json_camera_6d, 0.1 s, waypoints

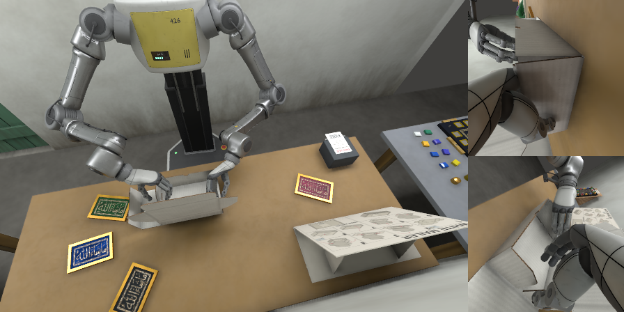R -292 151 858, 15 80 57, 97 -22 5, 52, tips 13 17 134, 25 84 135, 6 85 135, -11 85 132. L -55 165 892, 13 99 1, 98 -13 15, 3, tips 18 -44 132, 24 -63 133, 6 -64 135, -11 -65 131. Base. Camera 877, 0 -55 -83
{"right": {"position": [-0.292, 0.151, 0.858], "rotation": [-0.167, -0.552, 0.817, 0.974, -0.220, 0.050], "gripper": 0.052, "thumb": [0.013, 0.017, 0.134], "index": [0.025, 0.084, 0.135], "middle": [0.006, 0.085, 0.135], "ring": [-0.011, 0.085, 0.132]}, "left": {"position": [-0.055, 0.165, 0.892], "rotation": [-0.151, 0.009, 0.988, 0.980, -0.127, 0.151], "gripper": 0.003, "thumb": [0.018, -0.044, 0.132], "index": [0.024, -0.063, 0.133], "middle": [0.006, -0.064, 0.135], "ring": [-0.011, -0.065, 0.131]}, "base": [0.000, 0.000, 0.000]}

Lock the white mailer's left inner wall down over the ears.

{"right": {"position": [-0.292, 0.152, 0.858], "rotation": [-0.168, -0.550, 0.818, 0.974, -0.218, 0.053], "gripper": 0.052, "thumb": [0.013, 0.016, 0.134], "index": [0.025, 0.084, 0.135], "middle": [0.006, 0.085, 0.135], "ring": [-0.011, 0.085, 0.132]}, "left": {"position": [-0.053, 0.175, 0.907], "rotation": [-0.135, 0.081, 0.988, 0.981, -0.127, 0.144], "gripper": 0.000, "thumb": [0.020, -0.069, 0.120], "index": [0.023, -0.053, 0.129], "middle": [0.006, -0.054, 0.131], "ring": [-0.011, -0.060, 0.129]}, "base": [0.000, 0.000, -0.001]}
